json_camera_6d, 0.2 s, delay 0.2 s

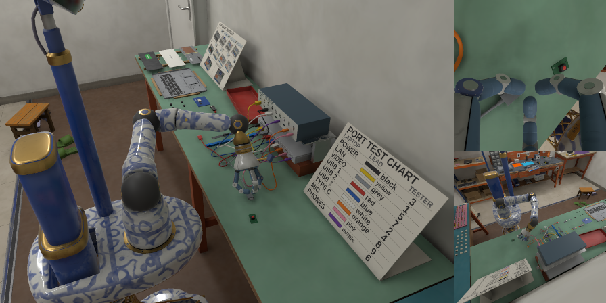R 91 150 1327, 20 98 5, -69 18 -70, 15, tips 0 -16 133, 13 8 133, -14 8 132. Base. Camera 1722, -3 -82 -57
{"arm": {"position": [0.091, 0.150, 1.327], "rotation": [0.692, -0.108, -0.714, -0.693, 0.179, -0.698], "gripper": 0.015, "thumb": [0.000, -0.016, 0.133], "index": [0.013, 0.008, 0.133], "middle": [-0.014, 0.008, 0.132]}, "base": [0.000, 0.000, 0.000]}

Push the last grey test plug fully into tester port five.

{"arm": {"position": [0.078, 0.133, 1.358], "rotation": [0.694, -0.103, -0.713, -0.692, 0.181, -0.699], "gripper": 0.016, "thumb": [0.000, -0.016, 0.133], "index": [0.014, 0.009, 0.133], "middle": [-0.014, 0.008, 0.132]}, "base": [0.000, 0.000, 0.000]}
